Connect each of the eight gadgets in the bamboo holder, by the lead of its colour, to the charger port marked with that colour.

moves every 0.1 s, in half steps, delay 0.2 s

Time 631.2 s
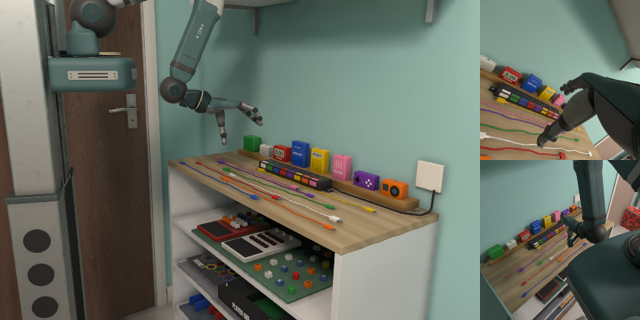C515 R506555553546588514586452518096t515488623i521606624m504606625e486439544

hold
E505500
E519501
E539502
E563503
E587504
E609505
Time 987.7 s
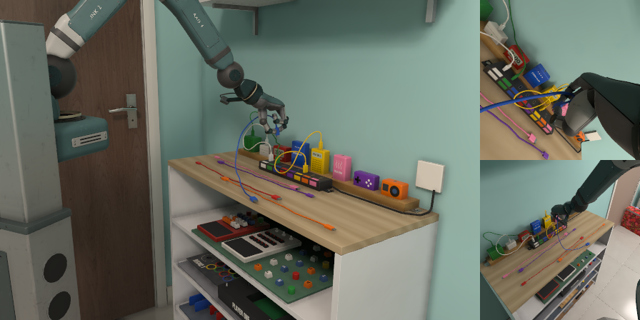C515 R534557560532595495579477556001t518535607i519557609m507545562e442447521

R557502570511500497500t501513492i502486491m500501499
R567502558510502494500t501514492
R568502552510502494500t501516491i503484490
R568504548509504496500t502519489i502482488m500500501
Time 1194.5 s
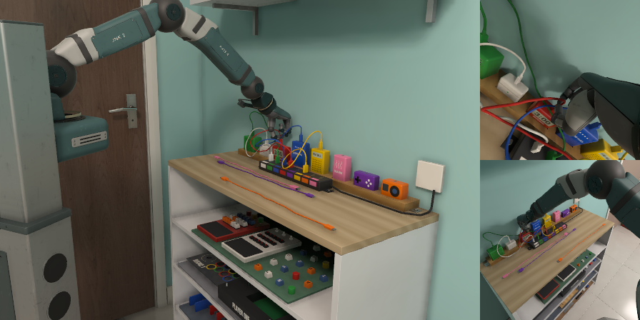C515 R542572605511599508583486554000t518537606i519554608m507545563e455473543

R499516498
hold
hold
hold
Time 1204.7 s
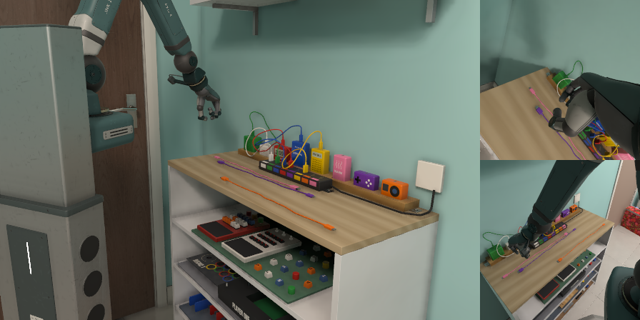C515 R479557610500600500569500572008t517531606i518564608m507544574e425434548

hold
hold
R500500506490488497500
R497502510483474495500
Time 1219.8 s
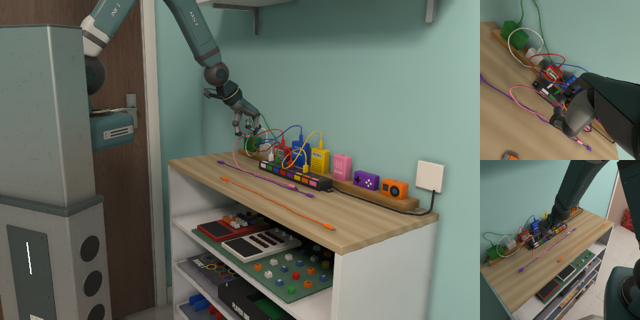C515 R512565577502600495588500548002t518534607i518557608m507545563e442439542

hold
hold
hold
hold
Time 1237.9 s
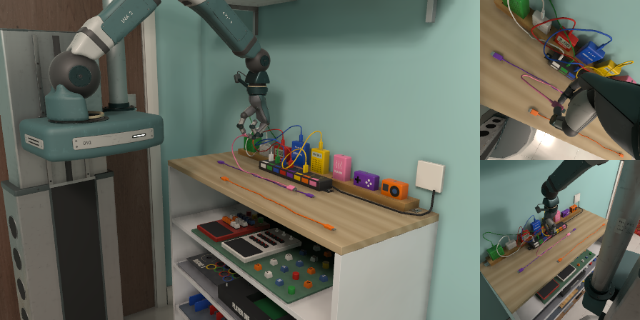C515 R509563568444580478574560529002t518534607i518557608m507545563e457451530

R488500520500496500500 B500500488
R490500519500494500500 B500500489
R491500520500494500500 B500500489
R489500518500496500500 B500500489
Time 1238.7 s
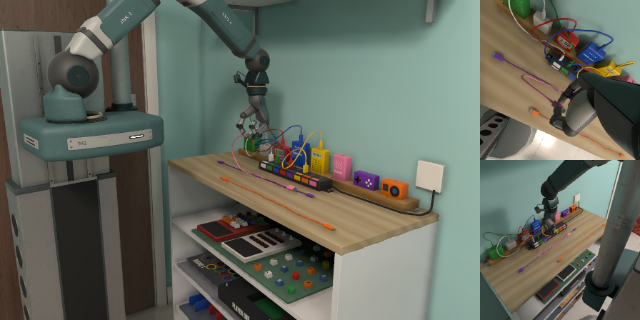C515 R509563568444580477574560530002t518534607i518557608m507545563e456452530

R492500514 B500500492
R494500513500498500500 B500500493
R495500513500496500500 B500500493
R492500512500496500500 B500500493
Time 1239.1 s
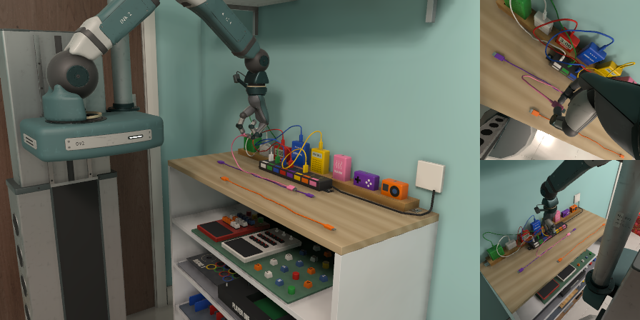C515 R508563568444580478574560530002t518534607i518557608m507545563e456452530

R492498510 B500500494
R494498510500498500500 B500500495
R496500509 B500500495
R496500509500498500500 B500500495
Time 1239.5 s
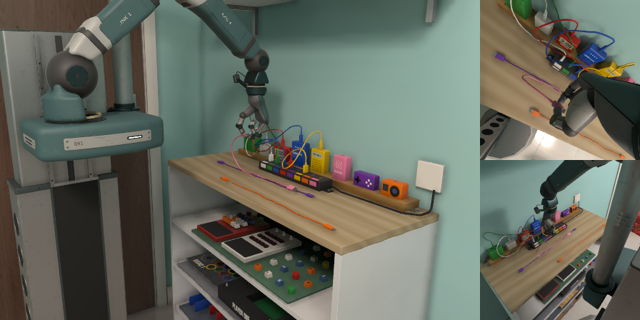C515 R508563569444580477574560530002t518534607i518557608m507545563e456452530

R495500507500498500500 B500500496
R496500507500496500500 B500500497
R496500507 B500500497
R497500505
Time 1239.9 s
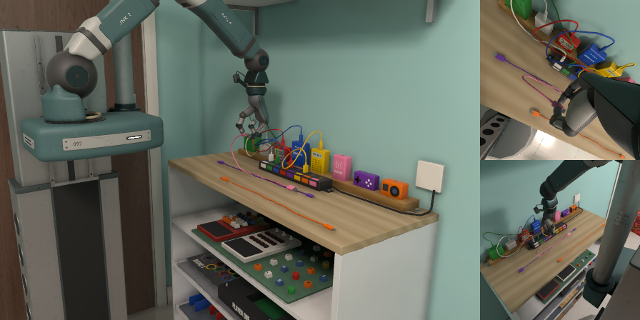C515 R508563569444580477574560530002t518534607i518557608m507545563e456453530

R499500502 B500500498
R497500503
R497498505
R497498505500498500500
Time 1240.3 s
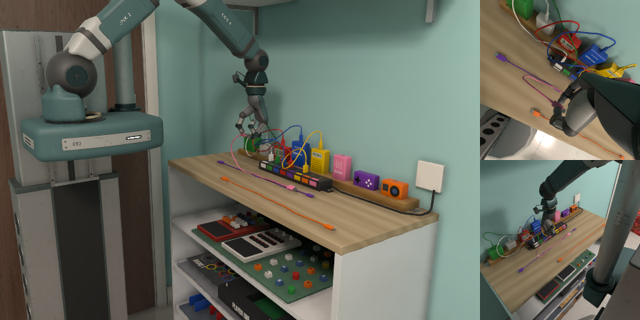C515 R508563570444580477574561530002t518534607i518557608m507545563e456453530

hold
R500500500
hold
hold
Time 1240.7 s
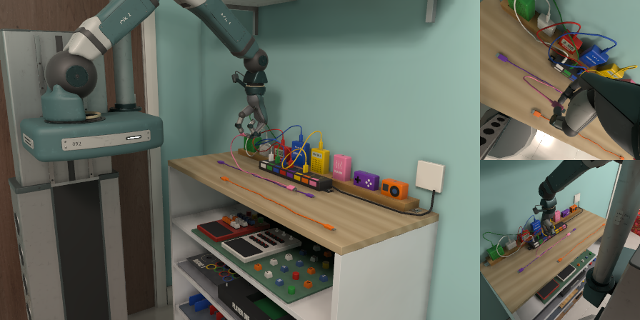C515 R508563570444580476573561531002t518534607i518557608m507545563e456453531

E501500
E509500
E527501
E551501
E577502
E602503
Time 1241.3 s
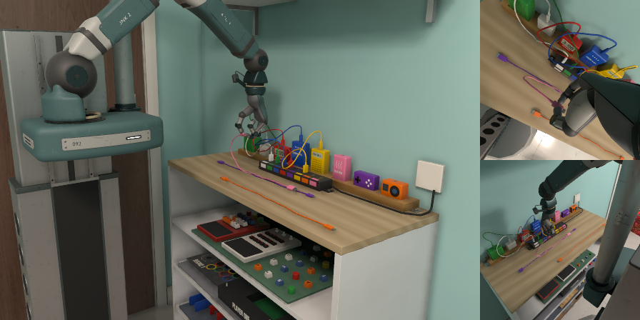C515 R508563570444580476573561531002t518534607i518557608m507545563e456453531

E625504
E645504
E661505
E672505
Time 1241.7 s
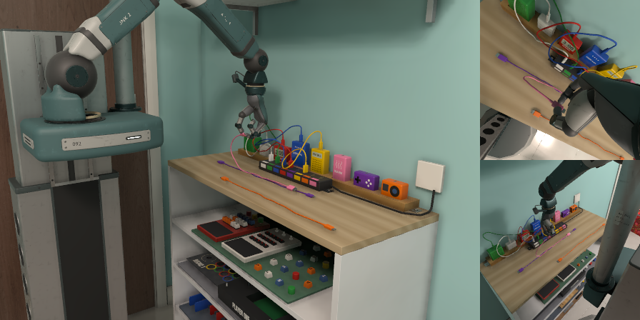C515 R508563570444580476573561531002t518534607i518557608m507545563e456453531

E678505
E680505
E676505
E668505
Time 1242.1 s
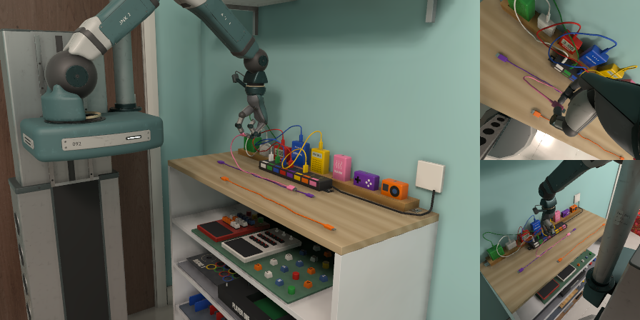C515 R508563570444580476573561531002t518534607i518557608m507545563e456453531

E655505
E638504
E617504
E592503
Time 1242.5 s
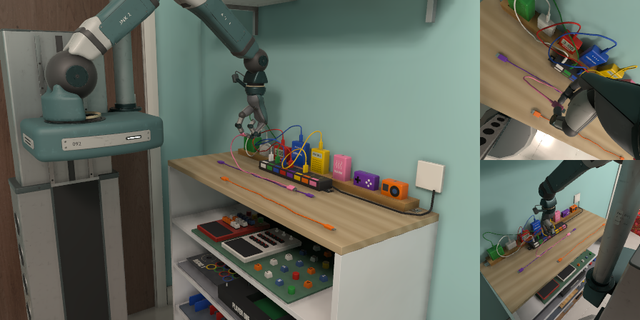C515 R508563570444580476573561531002t518534607i518557608m507545563e456453531

E566502
hold
hold
hold
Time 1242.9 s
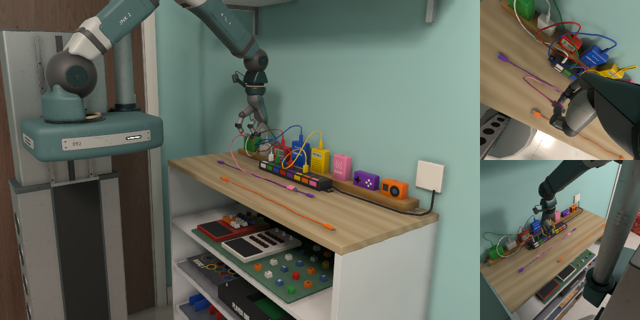C515 R508563570444580476573561531002t518534607i518557608m507545563e456453531

hold
hold
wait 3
B506500500
B518500500
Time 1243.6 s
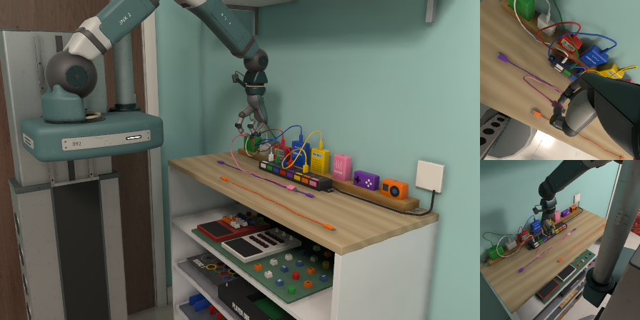C515 R508563570444580476573561531002t518534607i518557608m507545563e456453531

B531500500
B542500500
B551500500
B558500500
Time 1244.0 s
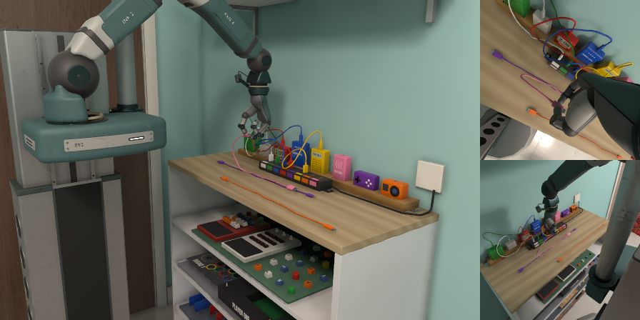C515 R513563563444580476573561531002t518534607i518557608m507545563e463453521

B562500500
B565500500
B564500500
B561500500
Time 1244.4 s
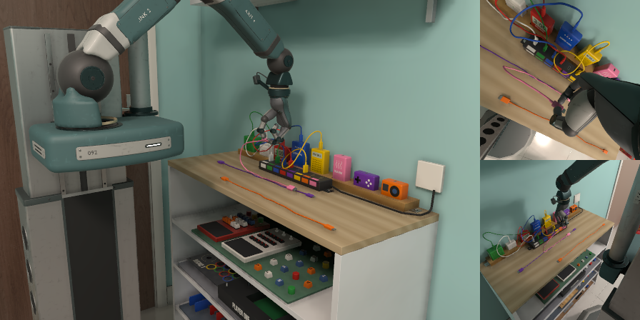C515 R528563542444580476573561531002t518534607i518557608m507545563e478453500

B555500500
B548500500
B538500500
B526500500
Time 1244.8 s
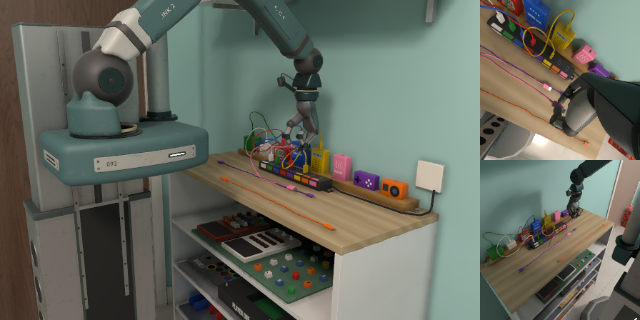C515 R542563521444580476573561531002t518534607i518557608m507545563e492453480

B513500500
hold
hold
hold
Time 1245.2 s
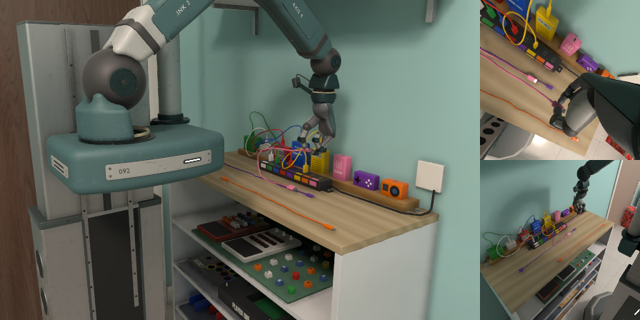C515 R548563513444580476573561531002t518534607i518557608m507545563e496453474

hold
hold
hold
R501502503501500498500
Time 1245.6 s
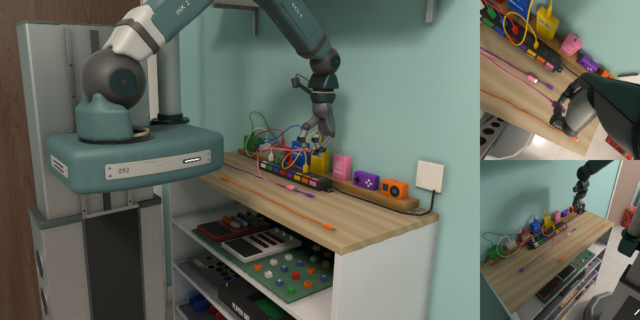C515 R548563514444580476573561531002t518534607i518557608m507545563e496453474

R511514512508498488500
R522526524515498477500
R526530529519498472500
R528532530520498470500
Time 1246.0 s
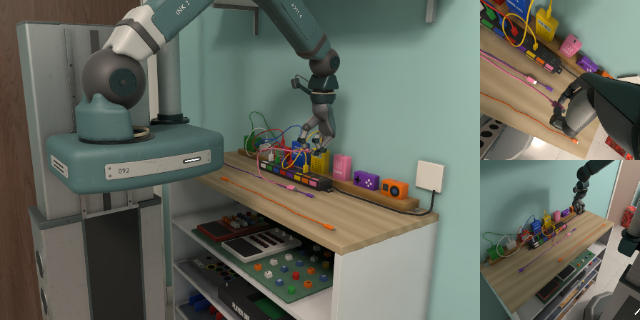C515 R550565516449584479576555534002t518534607i518557608m507545563e495453475

R527534532520498470500
R527534532520498470500
R528534530521498468500
R528534530521498468500
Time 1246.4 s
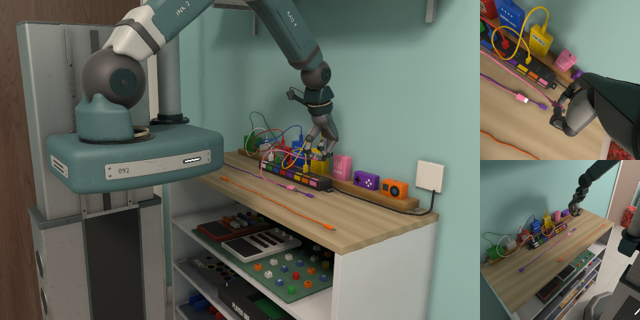C515 R556572523469594491585532541002t518534607i518557608m507545563e496454476

R528532530521498471500
R525530528520500473500
R515520517514500483500
hold
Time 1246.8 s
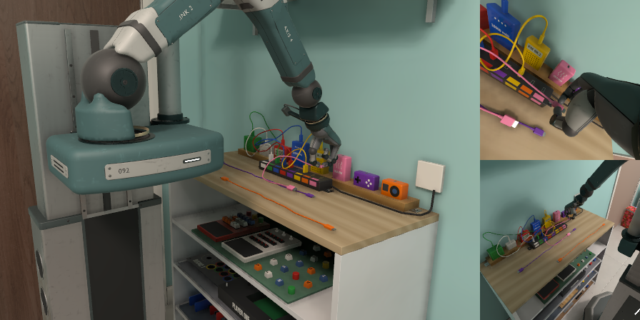C515 R563579530490599505589507545002t518534607i518557608m507545563e499458479

hold
R500500500
hold
hold
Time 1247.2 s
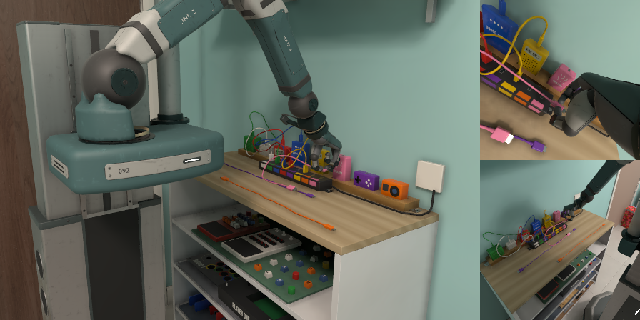C515 R565581532495599509589500545002t518534607i518557608m507545563e499459480

hold
R503514495498500499500
R507528490
R505534492
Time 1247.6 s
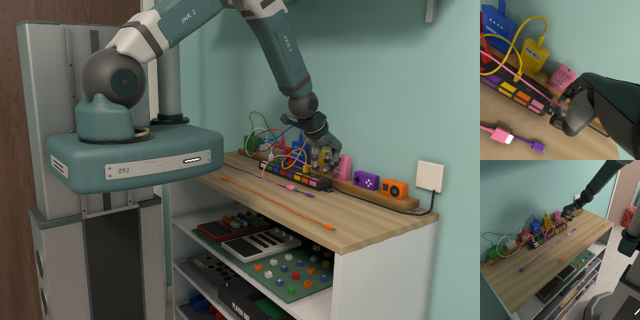C515 R565582531495599509589500546002t518534607i518557608m507545563e500460480

R502528497
R500522500
R500516500
hold
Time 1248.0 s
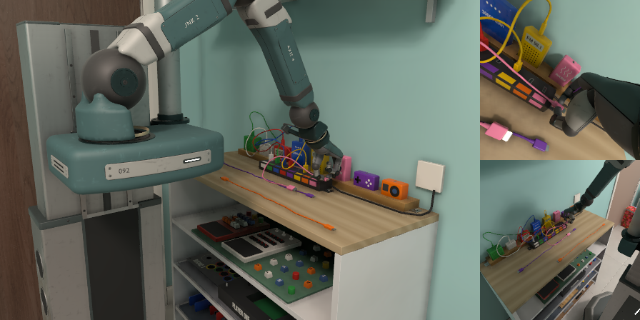C515 R566589530495600508589500545002t518534607i518557608m507545563e503464481

hold
hold
hold
R500504500t499506497
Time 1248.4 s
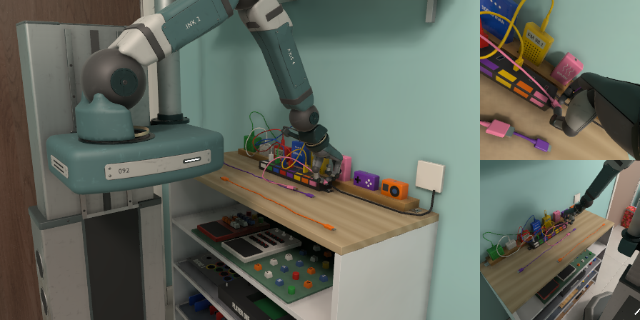C515 R566590530495600508589500545002t518534607i518557608m507545563e503465481

R500510500t499505497i501494496
R500512500t499504497
R500512500t500504498i501495497
R500510500t501502499i501497499m500500501
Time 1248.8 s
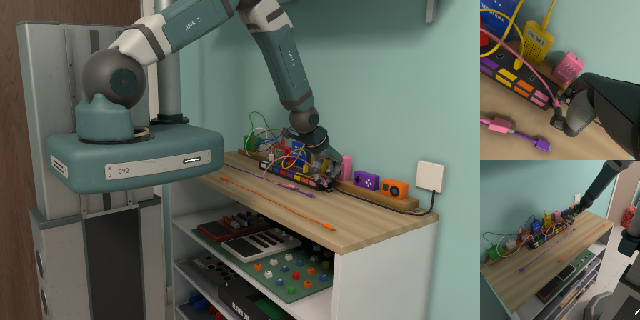C515 R566591530495600508589500545002t516534607i519556607m507545563e504466482

R499510497i500499500m500500502
R499508497m500499503
R500506500m500499503
Rm500499503
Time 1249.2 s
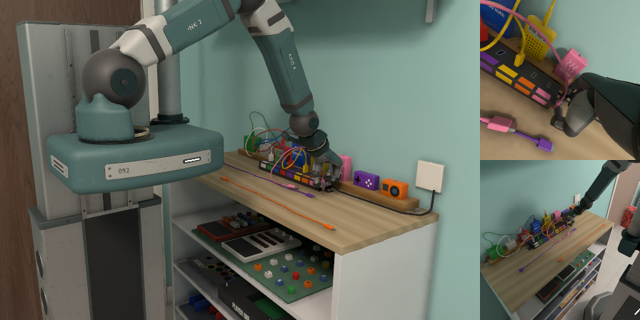C515 R566593530495600508589500545002t517534607i519556607m507545564e504468482

R500500500
hold
hold
hold
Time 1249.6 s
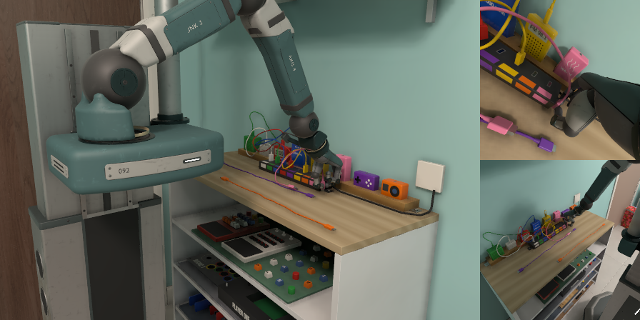C515 R566594530495600508589500545001t517534607i519556607m507544567e504468482

R500500500t501503499i500498499m500500501
R499502502
R498502503
R498500503
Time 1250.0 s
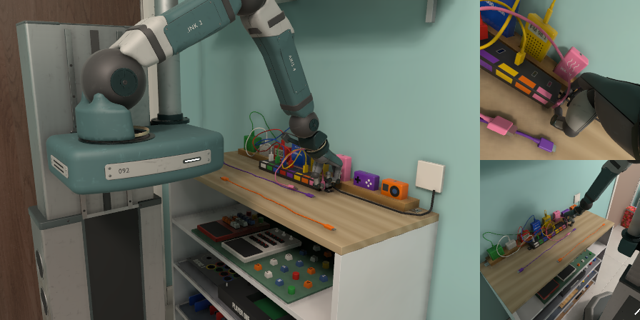C515 R566594531495600508589500545001t517534607i519556607m507543568e505468482

R498500503
R498500503
R496500502
R496500502500500500500
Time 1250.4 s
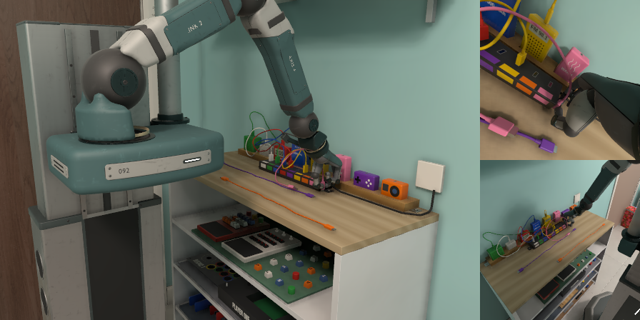C515 R566594531495600509589500546001t516534607i519556608m507543568e504468483

R498500503
R498500503
hold
hold
hold
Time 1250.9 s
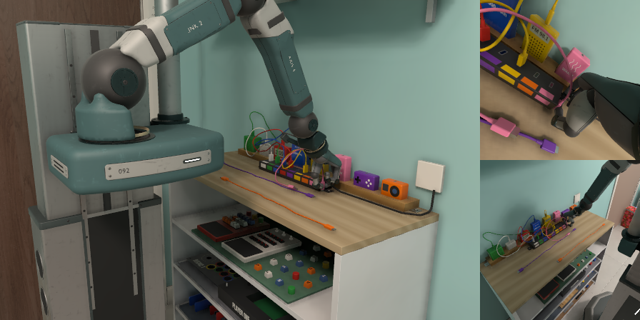C515 R565594532495599509589500545001t515534607i518557608m507544568e504468483

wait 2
R500498500t504504498i501496498m500500499
R500494500m500501498
R500488500
R500484500m500501498
R498482499
R497482501
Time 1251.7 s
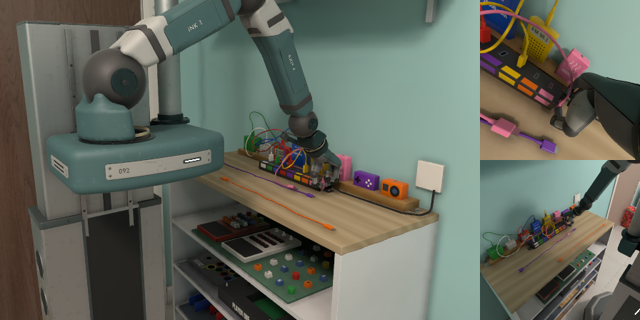C515 R565593532495599509589500546002t517534606i519557608m507544566e504467482

R498486503
R498492503500500500500
R497496505
R497498505
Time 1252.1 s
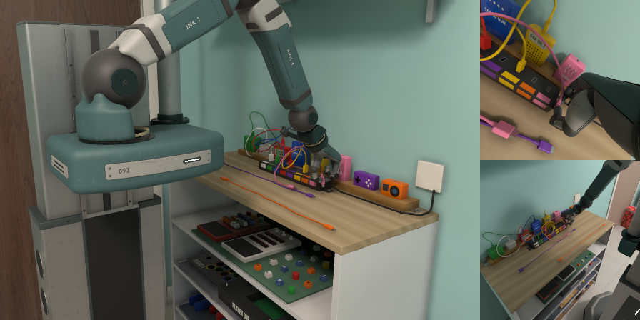C515 R565590532495599509589500546002t518534606i519557608m507545565e502465482

R497500505
R497500505500500500500t500503499i500497499
Rm500499501
hold
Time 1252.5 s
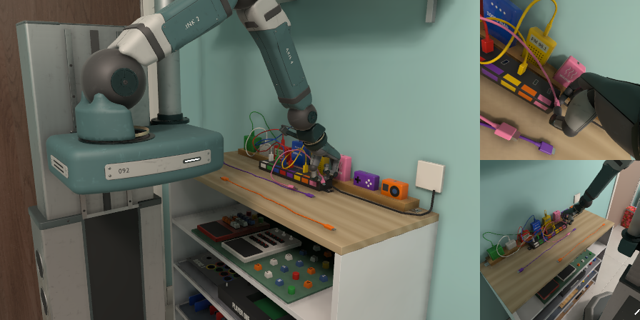C515 R564589533495599509589500546002t519534606i519557608m507545565e502465482

hold
Rm500500501
Ri501496498
hold
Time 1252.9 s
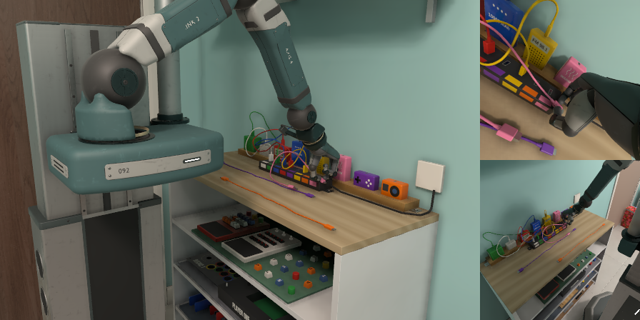C515 R564589533495599509589500546002t519534606i518557608m507544566e502465482

hold
R497498501
R496498502
R496498507503500499500
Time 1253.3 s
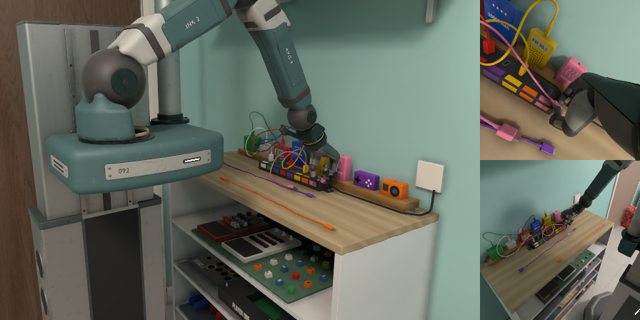C515 R564589533495599509589500546002t519534606i519557608m507544567e502465482

R496498507
R496500507
R496502507
R498504503
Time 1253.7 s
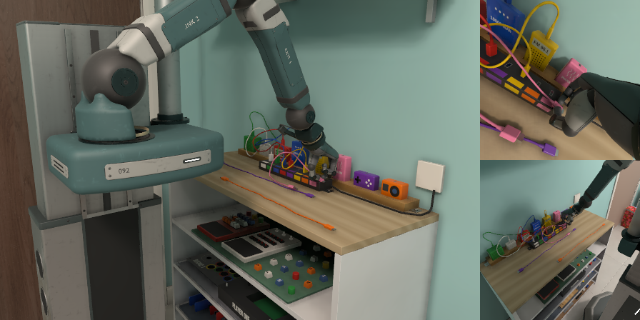C515 R563589534495599510589500546002t519534607i519557608m507544567e501465483

R499506502
R500508500
R500508500
hold
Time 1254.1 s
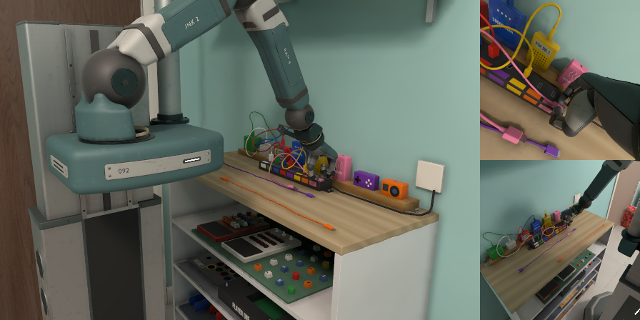C515 R563589535495599511589499546002t519534607i519557608m507544567e502465483

hold
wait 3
R499500497t500504499m500500499
R502496494
R505496489i501496498m500501498
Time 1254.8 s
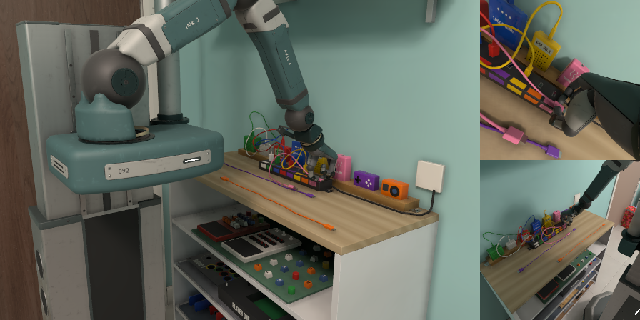C515 R563590535495599511589500546002t519534606i519557608m507544567e502465483

R510498485498500499500
R511500483
R510500485497500501500
R505504489
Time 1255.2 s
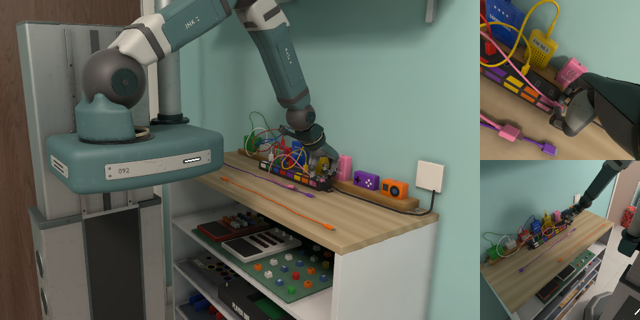C515 R565589533496599510589500546002t519534607i519557608m507545565e502465482

R504508493
R502512497
R501512498
R500510500
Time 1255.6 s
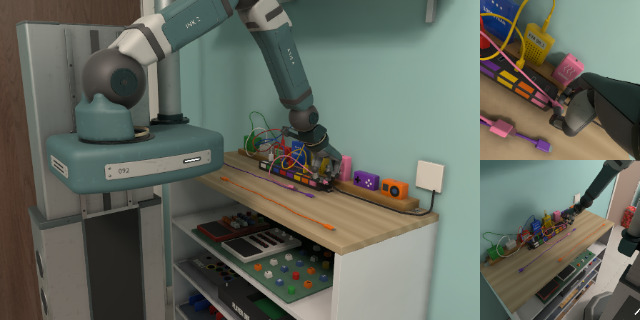C515 R566590531495600508589500546002t518534607i519557608m507545565e503466482

R498508499
R497508501
R499508502
R499508502
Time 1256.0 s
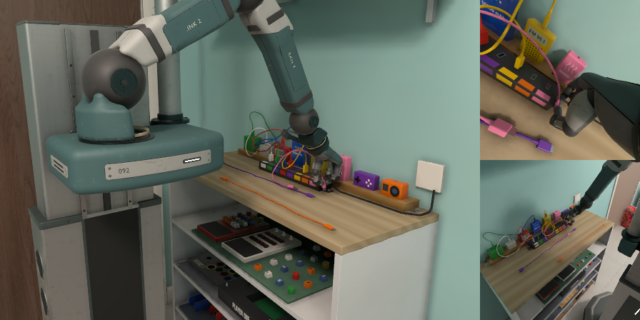C515 R566592531495600509589500546002t518534607i519557608m507545565e504467482

R500506500
R500504500
hold
hold
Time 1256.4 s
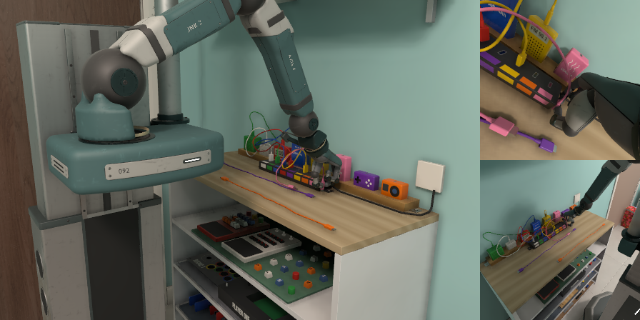C515 R566594531495600509589500546002t518534607i519556608m507545565e504468483

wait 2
R497500501
hold
R496500499503504499500
R494500498504506501500i500496498
R494500498505508503500m500499501
R493500500505508503500
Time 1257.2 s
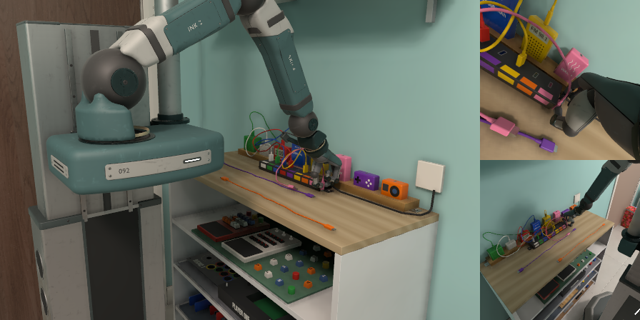C515 R565594531495599510590500544002t517534606i519557608m507545565e504467482

R494500498508510503500
R494500498509512504500
R496500499509512504500
R494500501511512502500
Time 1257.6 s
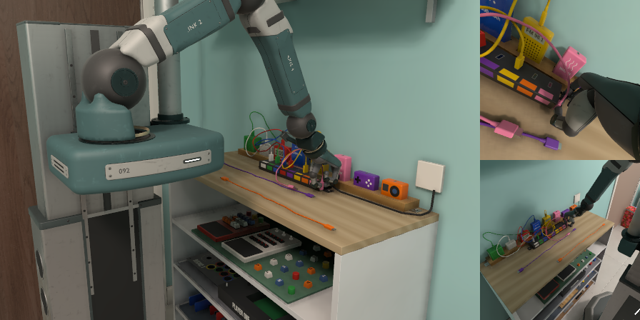C515 R564594531494599516593500538001t517535606i518557608m507544566e504467482

R496500502511512502500
R496500502509512504500
R497500501509512504500
R496500499511512502500
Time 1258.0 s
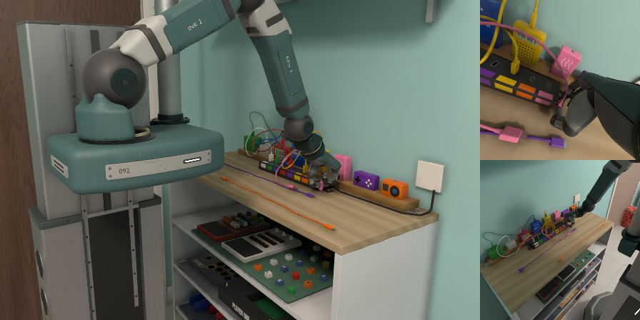C515 R563593531493597523596500529002t517534607i518558608m507544566e504467482

R496500499511512502500
R497500501511512502500
R499500502
R501500503503504499500
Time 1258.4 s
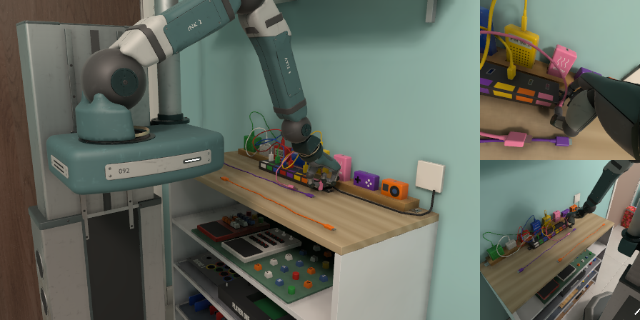C515 R563593532494595531598500520002t517534607i518558608m507544566e504467482

hold
R499500502500500500500
hold
hold
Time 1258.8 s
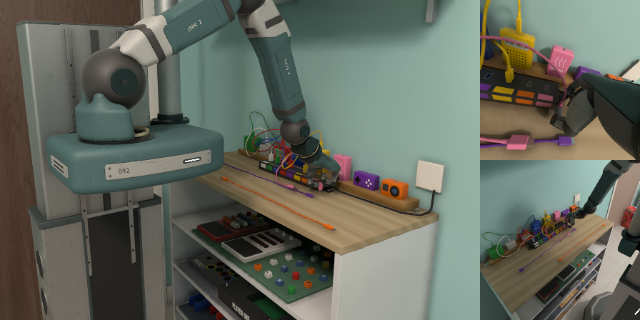C515 R563594532494594534598500518002t517534607i518558608m507544566e504467482

Rt502504498i501494497
R500502500498498499500m500501499
R500502500494494498500t502505498m500501498
R500502500491490499500
R503502499489488498500
